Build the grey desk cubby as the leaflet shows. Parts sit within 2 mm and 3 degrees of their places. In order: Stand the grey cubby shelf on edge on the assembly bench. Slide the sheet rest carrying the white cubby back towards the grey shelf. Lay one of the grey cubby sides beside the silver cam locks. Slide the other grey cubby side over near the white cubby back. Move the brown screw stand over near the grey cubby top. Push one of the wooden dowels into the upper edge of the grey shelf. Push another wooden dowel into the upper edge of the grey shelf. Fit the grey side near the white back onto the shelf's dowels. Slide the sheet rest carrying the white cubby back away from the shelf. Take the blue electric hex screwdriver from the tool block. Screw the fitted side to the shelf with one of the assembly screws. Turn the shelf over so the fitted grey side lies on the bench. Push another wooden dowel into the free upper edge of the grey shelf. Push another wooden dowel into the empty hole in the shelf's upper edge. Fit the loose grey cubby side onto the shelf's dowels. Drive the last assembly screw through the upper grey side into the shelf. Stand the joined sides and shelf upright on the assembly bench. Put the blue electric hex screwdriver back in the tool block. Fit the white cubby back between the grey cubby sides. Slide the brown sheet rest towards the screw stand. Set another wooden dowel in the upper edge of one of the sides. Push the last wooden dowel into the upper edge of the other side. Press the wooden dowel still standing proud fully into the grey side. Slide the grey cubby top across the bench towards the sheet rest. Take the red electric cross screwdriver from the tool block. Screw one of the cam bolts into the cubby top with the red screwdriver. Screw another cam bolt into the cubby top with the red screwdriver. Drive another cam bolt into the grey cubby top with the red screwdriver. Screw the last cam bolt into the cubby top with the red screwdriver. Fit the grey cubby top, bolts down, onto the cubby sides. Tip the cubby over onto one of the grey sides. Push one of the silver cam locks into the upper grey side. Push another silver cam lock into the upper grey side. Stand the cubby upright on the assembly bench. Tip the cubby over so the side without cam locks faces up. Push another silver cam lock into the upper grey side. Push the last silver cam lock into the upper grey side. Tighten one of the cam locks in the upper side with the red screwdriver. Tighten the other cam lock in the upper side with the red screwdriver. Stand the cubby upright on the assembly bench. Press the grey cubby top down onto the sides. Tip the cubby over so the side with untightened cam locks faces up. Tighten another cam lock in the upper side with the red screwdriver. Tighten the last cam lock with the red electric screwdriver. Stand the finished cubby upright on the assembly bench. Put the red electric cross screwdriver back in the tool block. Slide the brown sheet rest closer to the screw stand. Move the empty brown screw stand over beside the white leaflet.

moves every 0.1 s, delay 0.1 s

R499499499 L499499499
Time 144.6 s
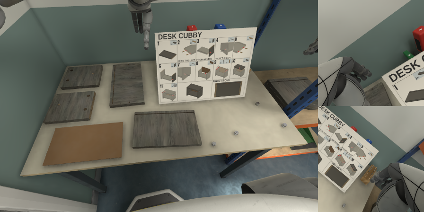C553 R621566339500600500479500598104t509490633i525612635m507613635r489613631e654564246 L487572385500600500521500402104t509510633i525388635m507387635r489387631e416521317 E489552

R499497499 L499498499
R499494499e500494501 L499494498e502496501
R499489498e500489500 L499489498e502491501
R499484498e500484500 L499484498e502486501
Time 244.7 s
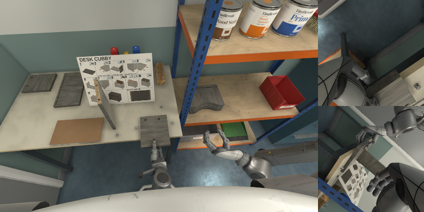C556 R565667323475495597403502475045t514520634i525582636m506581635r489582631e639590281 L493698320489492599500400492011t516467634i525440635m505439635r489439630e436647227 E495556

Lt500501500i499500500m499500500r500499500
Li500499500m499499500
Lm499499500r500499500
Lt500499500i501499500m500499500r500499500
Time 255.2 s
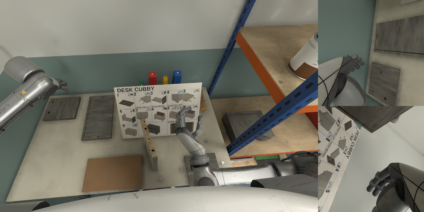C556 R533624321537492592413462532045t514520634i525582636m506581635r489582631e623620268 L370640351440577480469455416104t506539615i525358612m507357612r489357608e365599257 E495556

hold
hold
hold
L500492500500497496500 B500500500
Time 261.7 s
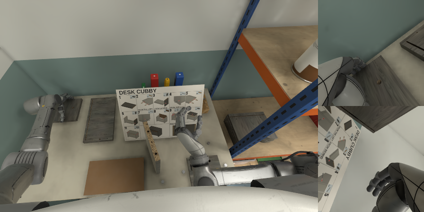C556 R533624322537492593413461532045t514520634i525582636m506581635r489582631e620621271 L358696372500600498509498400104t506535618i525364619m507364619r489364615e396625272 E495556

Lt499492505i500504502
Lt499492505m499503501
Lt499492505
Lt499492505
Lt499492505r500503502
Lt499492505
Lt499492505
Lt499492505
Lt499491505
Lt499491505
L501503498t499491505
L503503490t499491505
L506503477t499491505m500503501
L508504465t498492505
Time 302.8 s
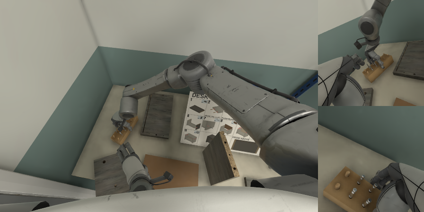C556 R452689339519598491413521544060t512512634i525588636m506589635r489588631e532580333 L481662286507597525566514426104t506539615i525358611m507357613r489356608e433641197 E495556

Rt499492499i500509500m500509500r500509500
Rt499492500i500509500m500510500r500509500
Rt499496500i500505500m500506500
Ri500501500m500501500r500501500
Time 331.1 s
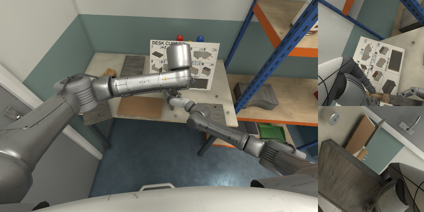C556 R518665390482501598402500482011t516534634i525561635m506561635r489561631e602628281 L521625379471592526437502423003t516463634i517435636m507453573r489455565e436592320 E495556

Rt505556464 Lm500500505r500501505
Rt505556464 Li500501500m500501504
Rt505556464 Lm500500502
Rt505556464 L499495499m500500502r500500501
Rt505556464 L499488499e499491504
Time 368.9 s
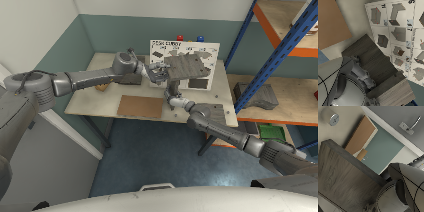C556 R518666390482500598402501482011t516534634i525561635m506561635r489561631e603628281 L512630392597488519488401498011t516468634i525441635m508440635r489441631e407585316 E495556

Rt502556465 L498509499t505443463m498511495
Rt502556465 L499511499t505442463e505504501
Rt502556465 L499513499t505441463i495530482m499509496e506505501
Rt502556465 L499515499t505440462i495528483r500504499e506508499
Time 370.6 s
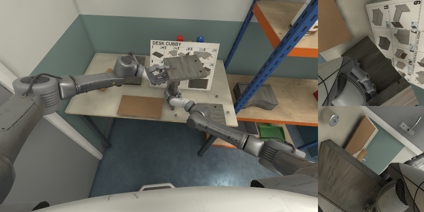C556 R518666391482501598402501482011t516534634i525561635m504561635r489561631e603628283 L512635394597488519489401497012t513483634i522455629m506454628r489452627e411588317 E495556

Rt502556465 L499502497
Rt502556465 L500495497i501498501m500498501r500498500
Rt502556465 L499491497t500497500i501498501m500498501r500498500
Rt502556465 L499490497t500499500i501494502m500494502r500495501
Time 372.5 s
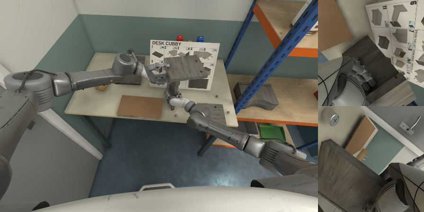C556 R518666389482501598402501482011t516533634i525561635m504561635r489560631e603628281 L511631392598489519489401498044t514479634i525419635m507419635r488419631e407584316 E495556

Rt501556465
Rt501556465
Rt501556465
Rt501556465m502484491 L490500497
Rt501556465 L477501495
Rt501556465m501484492 L468502493
Rt501556465m498487494 L467501493
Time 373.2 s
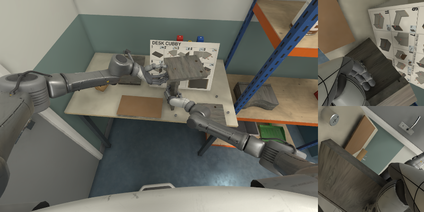C556 R518665389482501598402500482011t516533634i525561635m509561635r489560631e602628281 L506632391598489519490401498044t514479634i525419635m507419635r488419631e404585315 E495556

Rt501556465 L476501495
Rt501556465 L489500497
Rt502556465m497486493
Rt502556465
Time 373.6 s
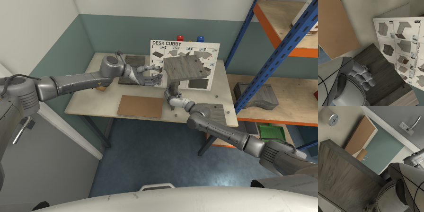C556 R518665390482501598402501482011t516534634i525561635m508561635r489561631e603628281 L498633389598489519489401498044t514479634i525419635m507419635r488419631e397585311 E495556

Rt502556465
Rt502556464m499485492
Rt502556464i493466479 L499499499i500499500
Rt502556464 Lt499508502i501488500m500495500r500498500
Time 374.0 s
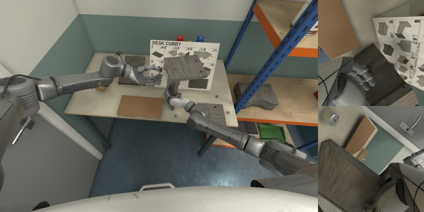C556 R518666389482501598402501482011t516534634i525561635m507561635r489561631e603628281 L498633389598489519489401498044t514479634i525419635m507419635r488419631e397585311 E495556

Rt502556465 Lt495529499i501466494m500477497r500486499
Rt502556465 Lt493546491i500452485m500455489r500468495
Rt502556464 Lt494549480i499457481m500451481r500451485
Rt502556464 Lt496533482i499470482m500461480r500456481
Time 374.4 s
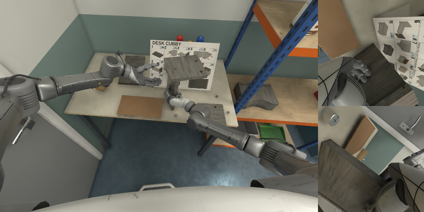C556 R518666389482501598402501482011t516534634i525561635m507561635r489561631e603628281 L498633389598489519489401498104t508515631i525379626m507386630r488397629e397585311 E495556

Rt502556464
Rt502556464 Lr500487491
Rt502556465 Lr500494495
Rt502556465 Lt500503496
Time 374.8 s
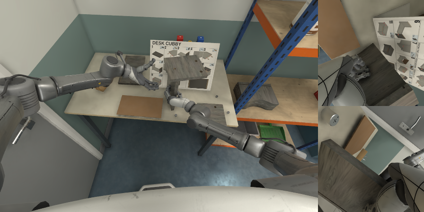C556 R518666389482501598402501482011t516534634i525561635m507561635r489561631e603628281 L498633389598489519489401498104t506538617i525358612m507357613r488359611e397585311 E495556

Rt502556464 Lt500501498
Rt502556464 L499499499499500499500t500500499i500503503m500503503r500503503
Rt502556464 L497500498496496498500m500503502r500504504
Rt502556464 L494501496492492497500t499489507i500508505m500505502
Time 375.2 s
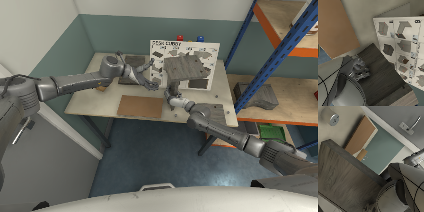C556 R518666389482501598402501482011t516534634i525561635m507561635r489561631e603628281 L498633389597489519489401499104t506539615i525359614m507359614r488359610e397585311 E495556

Rt502556465 L491502495490489495500t500498502i500502502m500502502
Rt502556465 L489502494488487494500t499493505i500505503m500502502r500501501
Rt502556464 L490501494487487494500t500503498i500499500
Rt502556464 L489501494487486494500
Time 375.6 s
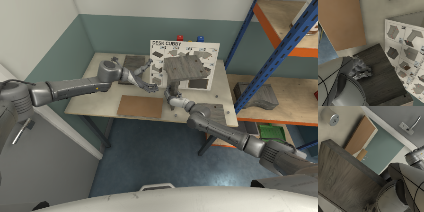C556 R518666389482501598402501482011t516534634i525561635m507561635r489561631e603628281 L494633388592486537481403512104t506533620i524364617m507362617r488362613e393586308 E495556

Rt502556464 L490501494487486494500
Rt502556465 L490501495487487494500
Rt502556465 L491501495488487495500
Rt502556464 L491502495488487495500
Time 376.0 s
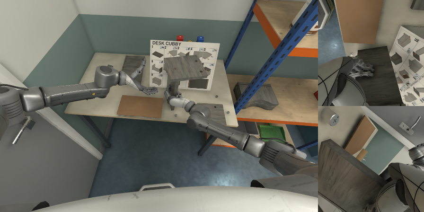C556 R518666390482501598402501482011t516534634i525561635m507561635r489561631e603627281 L490634388582488556469408525104t506536617i524363617m507362617r488362613e388587304 E495556

Rt502556464 L491501494487487494500
Rt502556464 L491501495487486494500
Rt502556465 L491501495488486494500
Rt502556464 L492501496488487494500
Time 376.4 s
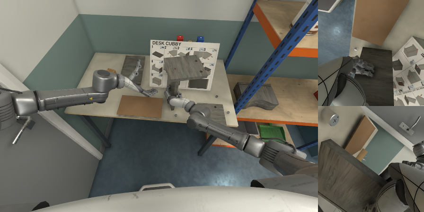C556 R518666390482501598402501482011t516534634i525561635m507561635r489561631e603628281 L485635387568494573456416533104t506536617i525363617m507362617r488362613e384586301 E495556

Rt502556464 L493500496488487493500
Rt502556464 L494499497488486493500
Rt502556465 L495500498488486492500
Rt502556465 L497500498489487491500
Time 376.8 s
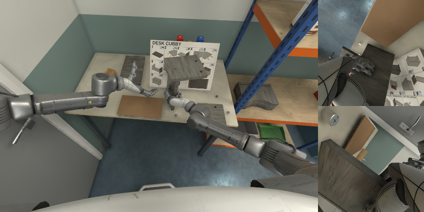C556 R518666390482501598402501482011t516534634i525561635m507561635r489561631e603628281 L482636386552501585441428537104t506536617i524363617m507362617r488362613e381587298 E495556

Rt502556464 L497501498489487491500
Rt502556464 L497500499489486491500
Rt502556464 L497500499489486492500
Rt502556465 L497499499489487492500
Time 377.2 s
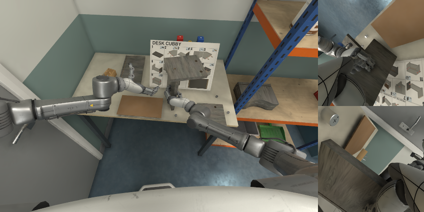C556 R518666390482501598402501482011t516534634i525561635m507561635r489561631e603628281 L480637386535510593426442535104t506536617i525363617m507362617r488362613e381590296 E495556

Rt502556464 L497500499489487491500
Rt502556464 L497500499489486491500
Rt502556464 L497500499489486491500
Rt502556465 L497499500489486491500
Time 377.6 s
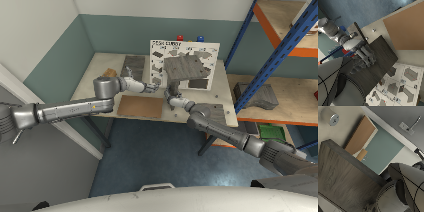C556 R518666390482501598402501482011t516534634i525561635m507561635r489561631e603628281 L478638386519522596414458527104t506536617i524363617m507362617r488362613e381594294 E495556

Rt502556465 L497499500489487491500e505512495
Rt502556464 L497499500489487492500
Rt502556464 L496500499489486492500
Rt502556464 L497499500490486492500
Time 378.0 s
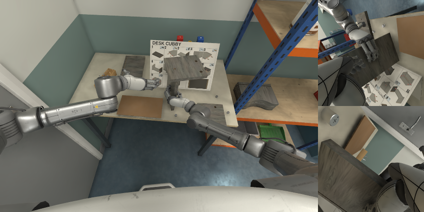C556 R518666390482501598402501482011t516534634i525561635m507561635r489561631e603628281 L476639387504536593405473515104t506536617i525363617m507362617r488362613e383598292 E495556

Rt502556465 L496499500489486491500
Rt502556464 L496499501489487491500
Rt502556464 L496499501489487491500
Rt502556464 L497499500489486492500
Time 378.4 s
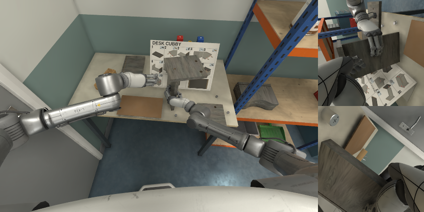C556 R518666390482501598402501482011t516534634i525561635m507561635r489561631e603627282 L474639387493550586401486499104t506536617i525363617m507362617r488362613e385602291 E495556

Rt502556465 L496499500489486492500
Rt502556465 L496500501489487492500
Rt502556464 L496500502489487491500
Rt502556464 L495499502489486491500
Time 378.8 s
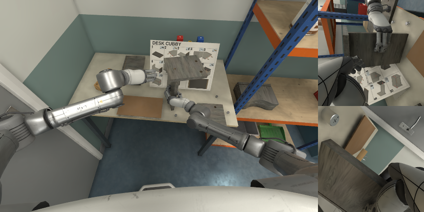C556 R518666390482501598402501482011t516534634i525561635m507561635r489561631e603627282 L472640387484565574402497482104t506536617i525363617m507362617r488362613e388604291 E495556

Rt502556464 L495499501489486491500
Rt502556464 L495499501489486492500
Rt502556464 L495500501489487492500
Rt502556464 L495501501490486491500
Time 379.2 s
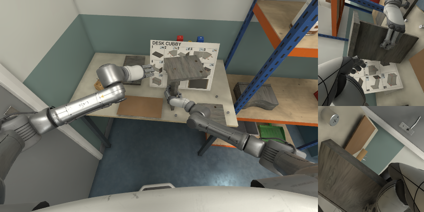C556 R518666390482501598402501482011t516534634i525561635m507561635r489561631e603627281 L470641387480578559408504462104t506536617i525363617m507362617r488362613e391606292 E495556

Rt502556465 L496503501490486491500
Rt502556465 L498508499490486492500
Rt502556464 L499513498491485492500
Rt502556464 L501519496492484492500
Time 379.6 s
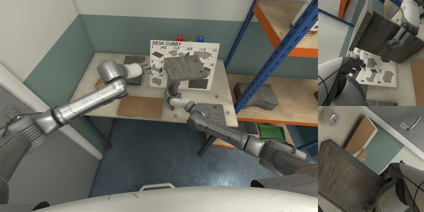C556 R518666390482501598402501482011t516534634i525561635m507561635r489561631e603627281 L468644387480588543418509443104t506536617i524363617m507362617r488362613e394609292 E495556

Rt502556464 L502523495493484493500
Rt502556464 L502526494493483493500
Rt502556465 L503526494494483493500
Rt502556465 L503527494494483493500
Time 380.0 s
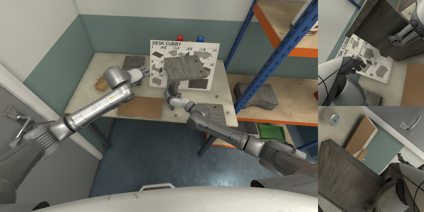C556 R518666390482501598402501482011t516534634i525561635m507561635r489561631e603628281 L469654385482594528435510425104t506536617i524363617m507362617r488362613e402618289 E495556

Rt502556464 L504528494494483493500
Rt502556464 L503528494493483493500
Rt502556464 L503528494494484493500
Rt502556464 L503528494494484493500e520513492
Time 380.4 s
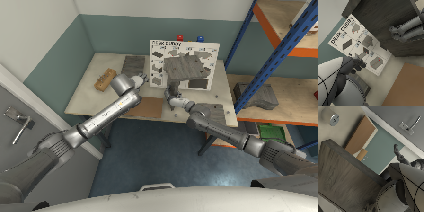C556 R518666390482501598402501482011t516534634i525561635m507561635r489561631e603628281 L471666382487598514456507410104t506536617i524363617m507362617r488362613e411626284 E495556

Rt502556464 L503527494494484493500
Rt502556464 L502526494494484494500
Rt502556465 L502523494494486494500
Rt502556465 L501519495495488495500
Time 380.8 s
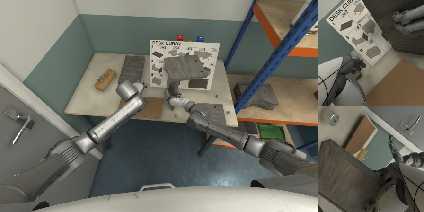C556 R518665390482501598402501482011t516534634i525561635m507561635r489561631e603628281 L472677380495600503479502402104t506536617i524363617m507362617r488362613e420631280 E495556

Rt502556464 L501515495497491496500
Rt502556464 L500511497498493498500
Rt502556464
Rt502556464 L500501499
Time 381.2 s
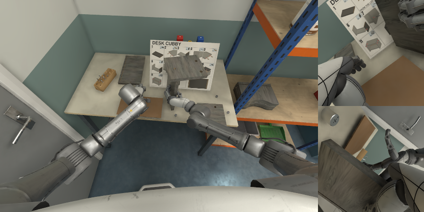C556 R518665390482501598402500482011t516534634i525561635m507561635r489561631e602628281 L473683378500600498491498400104t506536617i524363617m507362617r488362613e425633278 E495556

Rt502556465
Rt502556465
Rt502556464 L499502499
Rt502556464 L499512500500500499500e496496505
Rt502556464 L500521501e494494508
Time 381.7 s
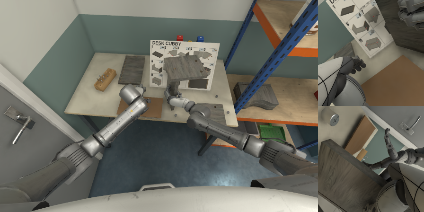C556 R518665390482501598402500482011t516534634i525561635m507561635r489561631e602628281 L473684378500600498491498400104t506536617i524363617m507362617r488362613e426633278 E495556

Rt502556464 L499523502e499496507
Rt502556464 L500519501e505499503
Rt502556465 L500515500e506501501
Rt502556464 L500513499e505501501
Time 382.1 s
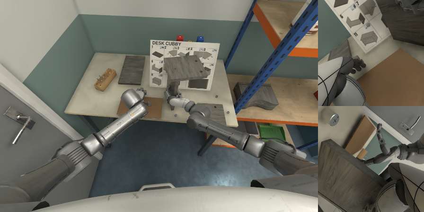C556 R518666390482501598402501482011t516534634i525561635m507561635r489561631e603628281 L473693379500600498491498400104t506536617i524363617m507362617r488362613e425632280 E495556

Rt502556464 L499512499
Rt502556464 L499510499
Rt502556464 L499506499
Rt502556465
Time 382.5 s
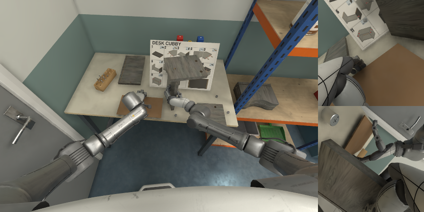C556 R518665390482501598402500482011t516534634i525561635m507561635r489561631e603628281 L473698379500600498491498400104t506536617i524363617m507362617r488362613e427633279 E495556

Rt502556464
Rt502556464
Rt502556464 Lt500500499i500502502m500501502r500502502
Rt502556464 Lt500500499i500505505m500505505r500506505
Rt502556464 Lt500501500i500508508m500508508r500509507
Rt502556464 Lt500501500i500506505m500511510r500505504
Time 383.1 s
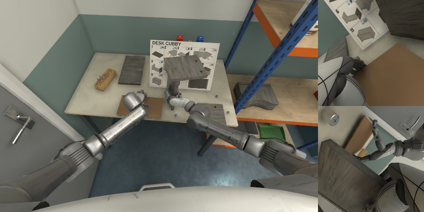C556 R518665390482501598402500482011t516534634i525561635m507561635r489561631e602627282 L473698379500600498491499400104t506536617i524365620m507363619r488366617e427633279 E495556

Rt502556464 Lt500498501i500502501m500502500r500504504
Rt502556464 Lt500492505i500504501m500504499r500503503
Rt502556464 Lt500492505
Rt502556464 Lt500493505m500503501
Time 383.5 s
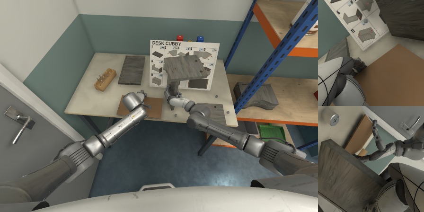C556 R518665390482501598402500482011t516534634i525561635m507561635r489561631e602627282 L473698380500600499491499400104t506536617i525368622m507366620r488370621e427633279 E495556

Rt502556464 Lt499494504r500503501
Rt502556464 Lt499495503i500504502r500504501
Rt502556464 Lt499495503
Rt502556464 Lt499495503r500503501
Rt502556464 Lt499495503r500502501
Rt502556464 L496503498t499495503
Rt502556464 L485503497t499495503
Rt502556464 L472503496t499496502
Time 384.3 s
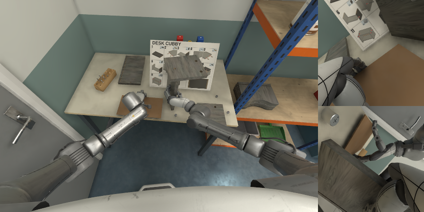C556 R518665390482501598402500482011t516534634i525561635m507561635r489561631e602627282 L473697380500600499491499400104t506535618i525369622m507366620r488370621e426633279 E495556

Rt502556464 L463503495t499496502m499502501
Rt502556464 L461503495499499500500t499496502
Rt502556464 L461503495t499496503
Rt502556464 L462503494t499496503
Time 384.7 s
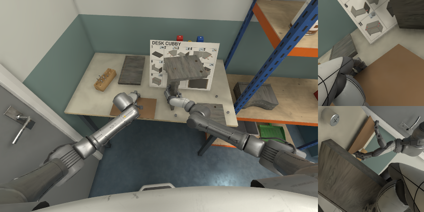C556 R518665390482501598402500482011t516534634i525561635m507561635r489561631e602627282 L461697378500600499491499400104t506535618i525369622m507366620r488370621e418633276 E495556

Rt502556464 L461503494t499496502r501502501e474494493
Rt502556464 L461503494t499496502e474493494
Rt502556464 L461503494t499497502
Rt502556464 L461503494t499497502r500503501
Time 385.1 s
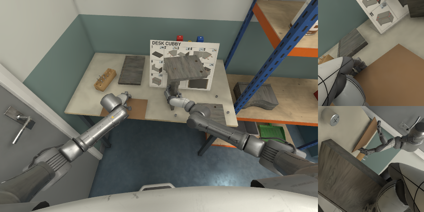C556 R518666390482501598402500482011t516534634i525561635m507561635r489561631e602627282 L446697377500600499491499400104t506535618i525369622m507366620r489370621e408631273 E495556

Rt502556464 L462503494t499497502
Rt502556464 L461503495t499497502
Rt502556464 L461503495
Rt502556464 L462503494
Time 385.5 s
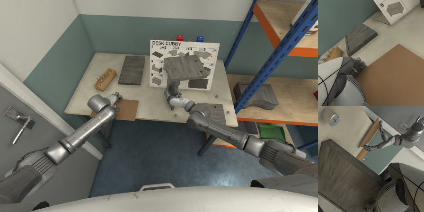C556 R518666390482501598402500482011t516534634i525561635m507561635r489561631e602627282 L432697375500600499491499400104t506535618i525369622m507366620r489370621e399628269 E495556

Rt502556465 L465503494499499500500
Rt502556464 L469503495
Rt502556464 L474503496
Rt502556464 L479503496
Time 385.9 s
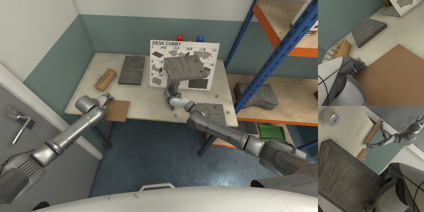C556 R518666390482501598402501482011t516534634i525561635m507561635r489561631e603627282 L418697373500600499492499400104t506535618i525369622m507366620r489370621e392625267 E495556

Rt502556464 L482503496
Rt502556464 L485503497
Rt502556464 L490503497
Rt502556464 L495503498
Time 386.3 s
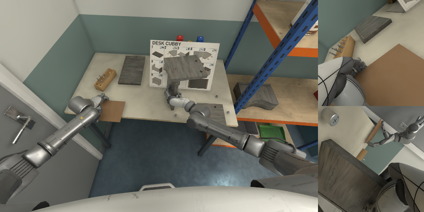C556 R518666390482501598402501482011t516534634i525561635m507561635r489561631e602627282 L411697372500600499492499400104t506535618i525369622m507366620r489370621e388623265 E495556

Rt502556464
Rt502556464
Rt502556464 Lt500498501i499503501r499501501
Rt502556464 L499502498t500499500i500501500m500501500r500501500
Rt502556464 L499500498t500501500i500499500m500499500r500500499e498497503
